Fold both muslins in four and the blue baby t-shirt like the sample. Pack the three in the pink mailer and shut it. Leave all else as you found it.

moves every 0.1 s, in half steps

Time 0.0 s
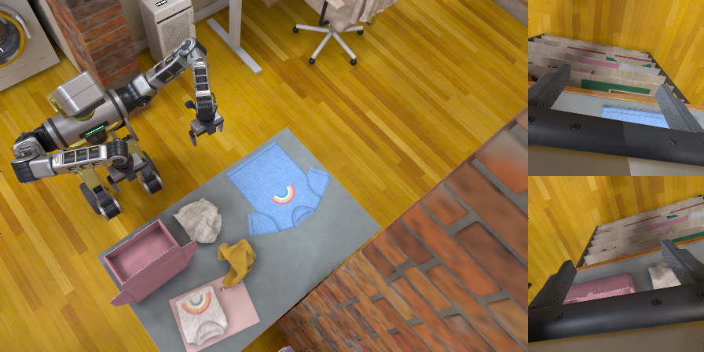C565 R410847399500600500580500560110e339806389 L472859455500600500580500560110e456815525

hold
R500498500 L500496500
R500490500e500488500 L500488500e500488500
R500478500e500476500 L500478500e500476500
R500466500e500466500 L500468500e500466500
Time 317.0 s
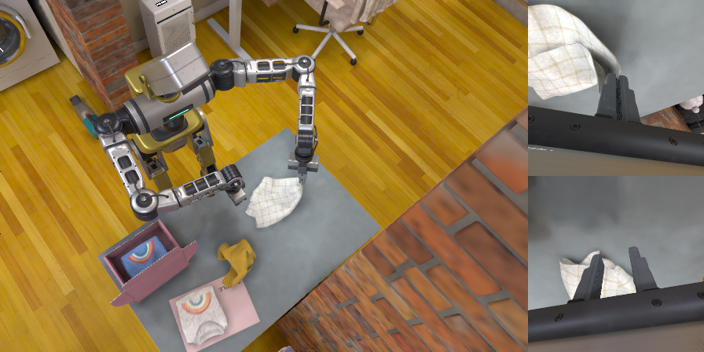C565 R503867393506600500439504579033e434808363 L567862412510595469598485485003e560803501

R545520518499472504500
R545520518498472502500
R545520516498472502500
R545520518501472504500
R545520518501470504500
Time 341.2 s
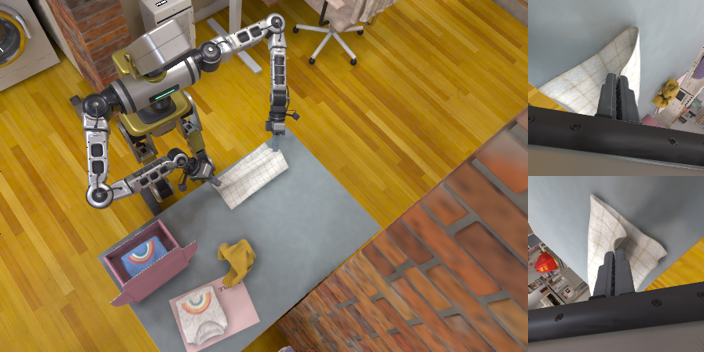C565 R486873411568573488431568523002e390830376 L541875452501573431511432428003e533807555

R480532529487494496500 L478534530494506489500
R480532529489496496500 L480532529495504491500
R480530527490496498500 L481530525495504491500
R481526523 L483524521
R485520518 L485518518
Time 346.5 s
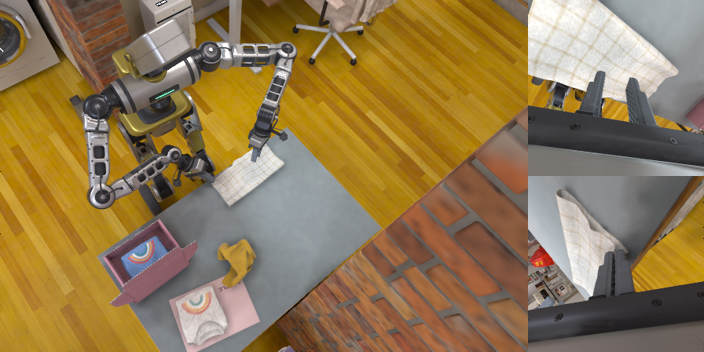C565 R480883419570570484432571515002e387839380 L520865435488594467456465417029e545814526

L466500436519520495500e511508383
L464502437519520493503e503500386
L464502437517520493500
L465502441518520495500
L465502442518522495500
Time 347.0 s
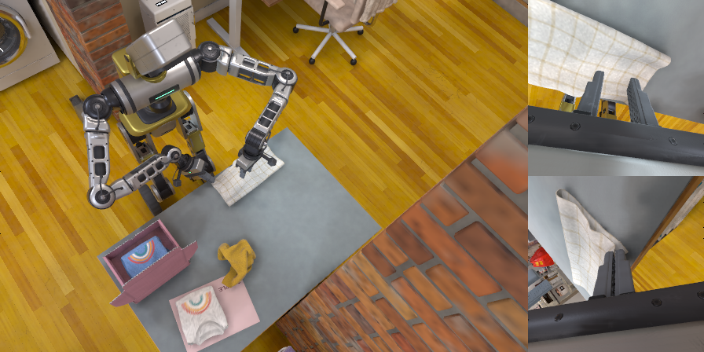C565 R480883419570570484432571515002e387839380 L510865418488598487439482423032e545815495

L466504446517522493503
L468504450517520493500
L471506456514518496500
L472510460510512497500
L474516463508508497500
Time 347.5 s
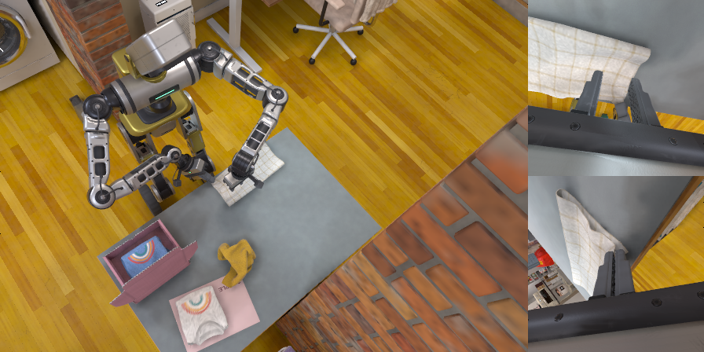C565 R480883419570570484432571515002e387839380 L502867405492600502427495432035e535815472

L475524467506508497500
L477532469506508497500
L477534471506508497500
L483526478504506499500
L491512491
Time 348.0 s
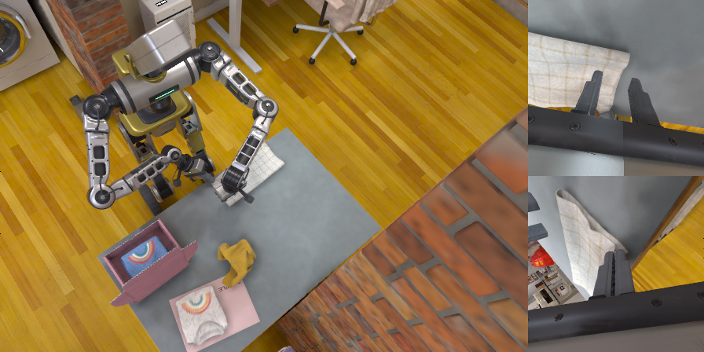C565 R480883419570570484432571515002e387839380 L496874398493599508422500437035e527817461

hold
L500500500
R500500500500500498500
hold
hold
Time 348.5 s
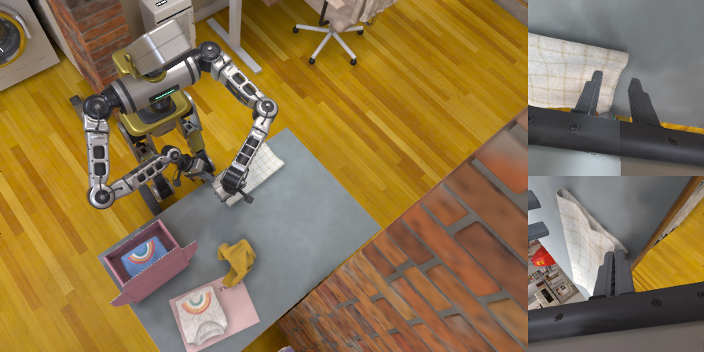C565 R480883419570569484432572515002e387839380 L496874398493600507422500437035e527818461

L503520493503502495500
L504540489505502493500e481508483
L502544490505502493500e479510481
L503534491503500495500e484510488
L501526496502500498500
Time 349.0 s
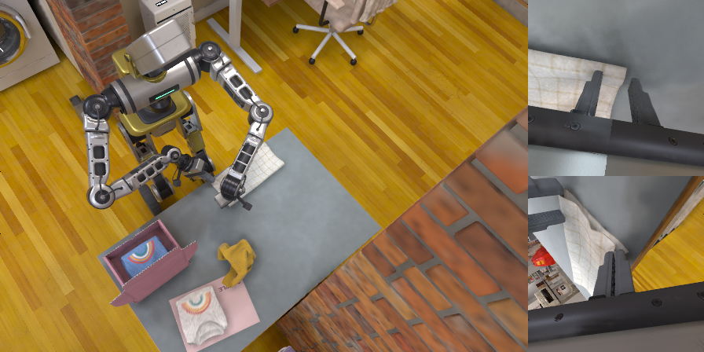C565 R480883419570569484432572515002e387839380 L497883396498599511422506438035e522820458

L500520498
L500514500
L500510500
L500508500
L500506500
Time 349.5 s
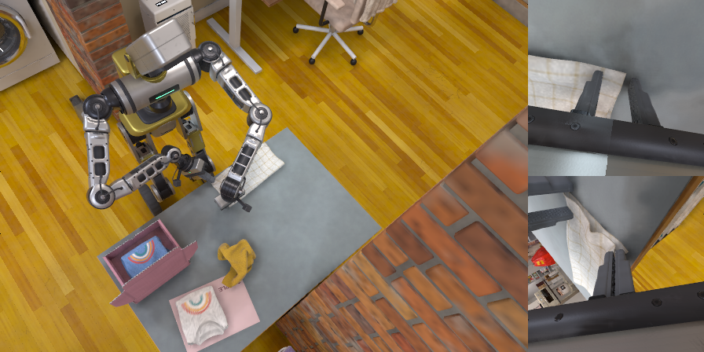C565 R480883419570569484432572515002e387839380 L497886396498599511422506438035e521822457

L500504500
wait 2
L500504500500500500495
L502504502500500500489
hold
L503504504502500500494
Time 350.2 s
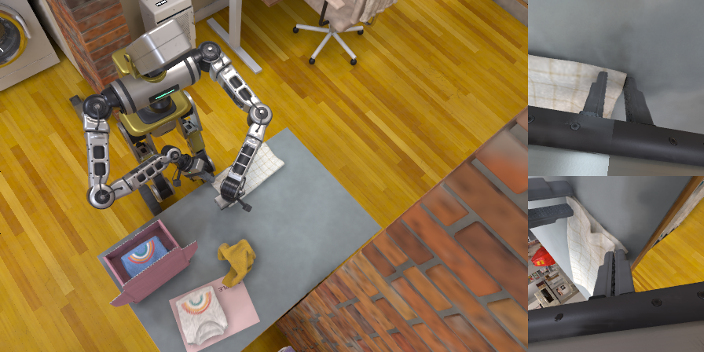C565 R480883419570569484432572515002e387839380 L497886396498599511422505438023e522822458

L503504504
L502504502500500500493
L503504504
L505504503500500500496
L505504503
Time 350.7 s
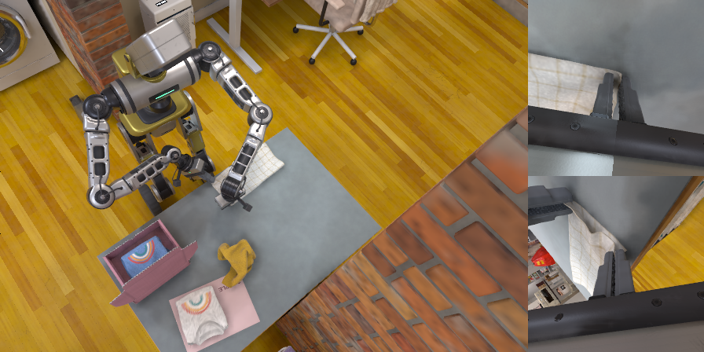C565 R480883419570569484432572515002e387839380 L497886396499599511421506438009e522822458

L505506505502500500495
L505506505502500500495
hold
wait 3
R498500502 L503502504
L503498504
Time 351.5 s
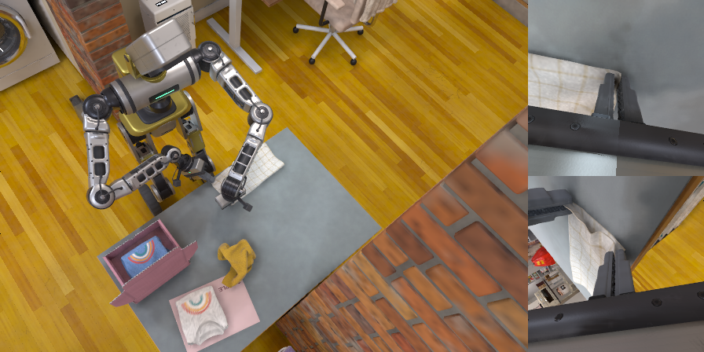C565 R480883419570569484432572515002e387839380 L498886397499599511421506439007e522821458

R497500505 L503496504
R495500507 L500496502
R493500507e504496499 L498498502
R493500507e504496499 L494500503
R493500509 L493502507
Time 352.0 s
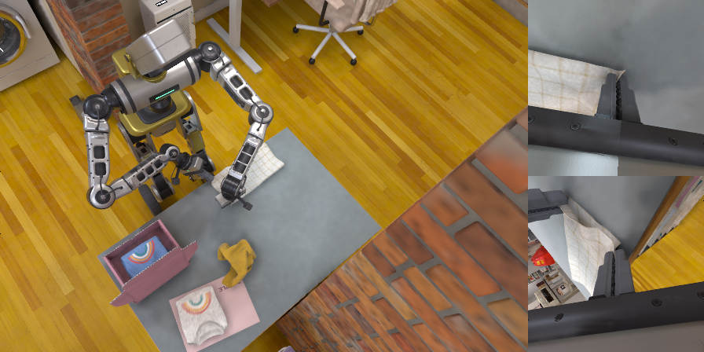C565 R478883420570569484432572515002e387839380 L498885397499599512421506438003e523821458

R492502511 L491502509
R492500511 L490502512
R490500514 L486502516
R488500514 L485502518
R488500514 L487502518
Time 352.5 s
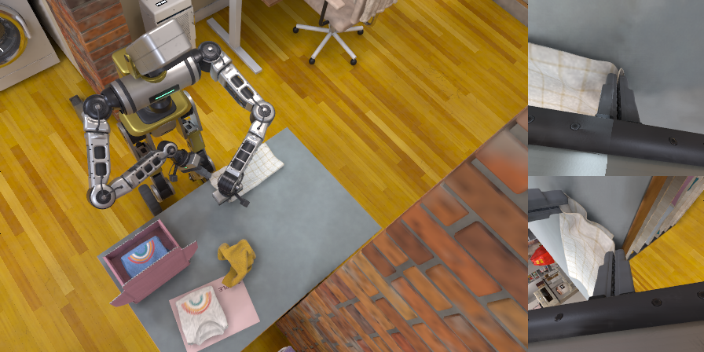C565 R476883424570569484432572515002e387841381 L495885401499599511421506439002e524822460

R493500509 L492500511
hold
hold
hold
R510500488502500512500 L503500495501500508500
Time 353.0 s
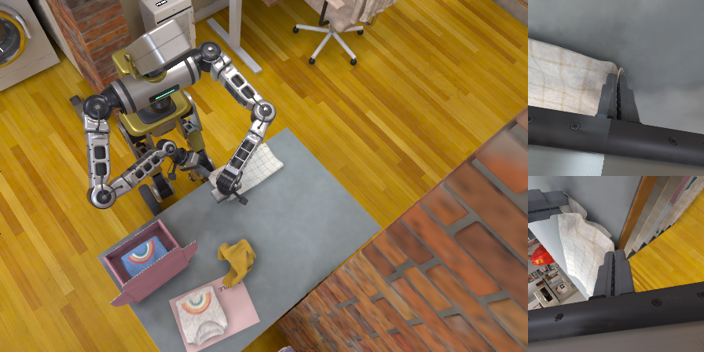C565 R475884425569570484431571516002e387841381 L494885402498599512421506439002e525822461

R523498478503500522500 L508498489500500516500
R527496476506498525500 L510498488501500520500
R523498478506500525500 L508496489503500520500
R521498481506500525500 L508496489503502518500
R520498483506500527500 L507496491501502518500
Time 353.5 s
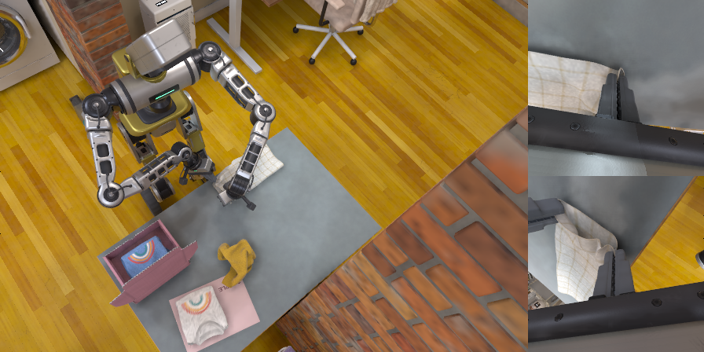C565 R481883419551585488417552519002e397833379 L496884399481597514421493439002e525823461

R516498485506500527500 L507498493501500520500
R514498488506500525500 L505498493501500520500
R511500490506500525500 L503500493501502518500
R507500493506500523500 L503500495500502516500
R504502497502500516500 L502500498501500510500
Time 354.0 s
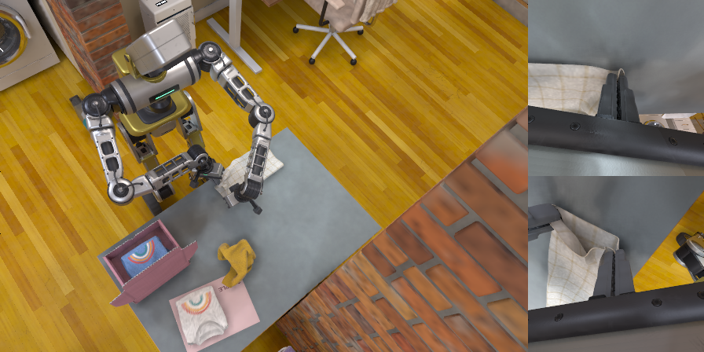C565 R484883416530595493407530521002e407827380 L497884398465592515423481440002e524826461

R504504497 L502500498
R502508498
R502512498 L502500498500500500500
R500516498
R500516500
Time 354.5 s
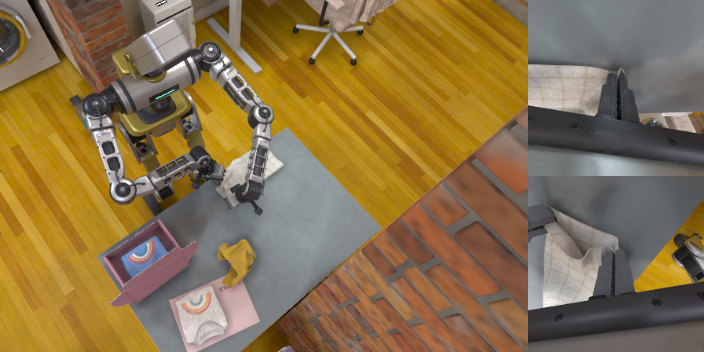C565 R485885416529596493407530521002e408828380 L497884397464592516423480439002e523826460

hold
hold
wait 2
R494504501 L498500502
R490502503 L497500505
R486502504 L497500505
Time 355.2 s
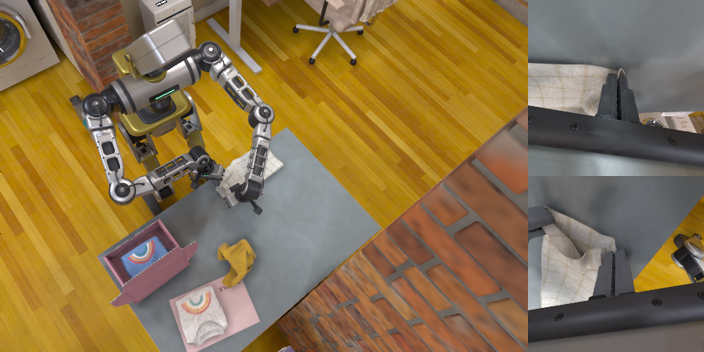C565 R484885416529595493407530521002e408828380 L497884398464592515423480439002e524826461

R486502504 L497500505
R486502504 L497500507
R487500506 L497500507
R487500506 L497500505
R488500504 L495500505
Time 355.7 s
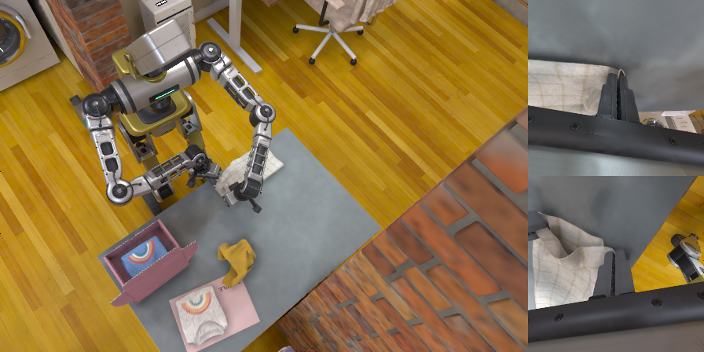C565 R480886417529596493407530521002e406829380 L496884399464592515423480439002e525826462

R488500504
R489500506 L499500504
R491502505 L498500502
R491500507 L498500502
R493498507499500492500
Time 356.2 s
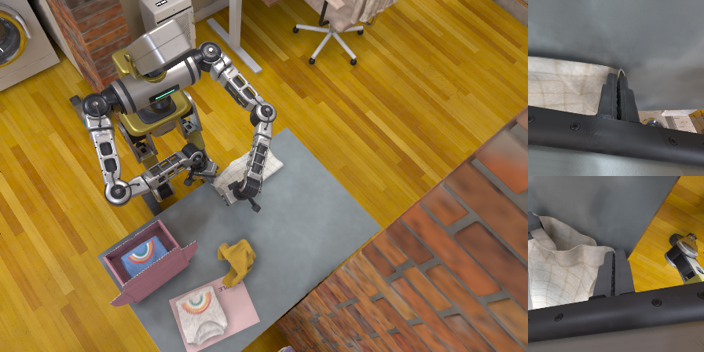C565 R477886419530595493407530521002e404829379 L495884400464592515423480439002e525827463

R493494507497500482500
R495488507497500478500
R495484507495500479500
R497482509495500479500
R497482507495500481500
